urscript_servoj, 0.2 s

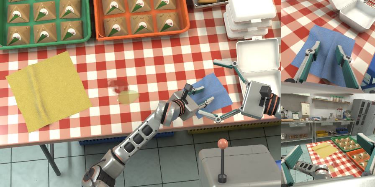R joints 84 35 -37 133 -131 62 -4, 515 4 1207, 43 90 -7, 87 -39 29, 144. L joints 56 16 -51 98 -153 65 -18, 667 -70 782, 45 -69 -57, -84 -55 0, 45. Torso joints 174. Camera -47 256 2469, 40 -4 -91, -11 -99 0
servoj([1.4706, 0.6155, -0.6500, 2.3275, -2.2900, 1.0881, -0.0670]) # right
rq_move(0) # right
servoj([0.9811, 0.2811, -0.8860, 1.7162, -2.6790, 1.1384, -0.3207]) # left
rq_move(176) # left
set_torso([0.174])

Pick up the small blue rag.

servoj([1.4730, 0.6150, -0.6492, 2.3262, -2.2884, 1.0886, -0.0681]) # right
servoj([0.9847, 0.2734, -0.8924, 1.7011, -2.6844, 1.1360, -0.3240]) # left
rq_move(194) # left
